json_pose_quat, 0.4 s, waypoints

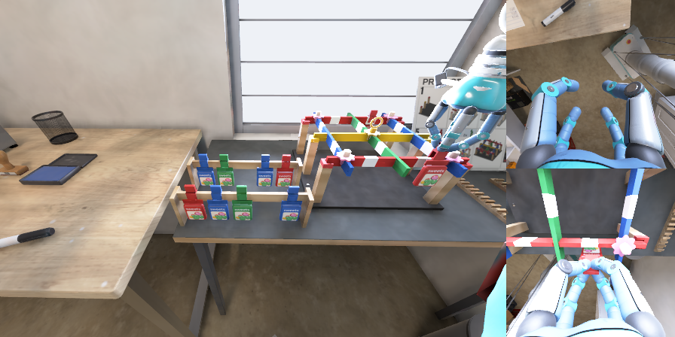R 216 -551 950, -4 4 -100, -97 -22 3, 6, tips 0 -9 123, 9 0 123, 0 11 122, -10 0 123. L 366 283 1082, 0 0 -100, 6 -100 0, 48, tips 0 31 123, 31 0 123, 0 -31 123, -31 0 123. Base. Head -32 38. Camera 149 -46 1140, 67 -42 -62, -53 -85 0
{"right": {"position": [0.216, -0.551, 0.950], "rotation": [0.003, -0.781, 0.624, 0.029], "gripper": 0.006, "thumb": [0.000, -0.009, 0.123], "index": [0.009, 0.000, 0.123], "middle": [0.000, 0.011, 0.122], "ring": [-0.010, 0.000, 0.123]}, "left": {"position": [0.366, 0.283, 1.082], "rotation": [0.000, -1.000, -0.030, -0.001], "gripper": 0.048, "thumb": [0.000, 0.031, 0.123], "index": [0.031, 0.000, 0.123], "middle": [0.000, -0.031, 0.123], "ring": [-0.031, 0.000, 0.123]}, "base": [0.000, 0.000, 0.000], "head": [-0.557, 0.663]}

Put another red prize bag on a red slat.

{"right": {"position": [0.226, -0.555, 0.946], "rotation": [0.005, -0.781, 0.624, 0.016], "gripper": 0.000, "thumb": [0.000, 0.006, 0.114], "index": [-0.014, -0.003, 0.107], "middle": [0.001, -0.009, 0.109], "ring": [0.012, -0.003, 0.108]}, "left": {"index": [0.031, 0.000, 0.124]}}
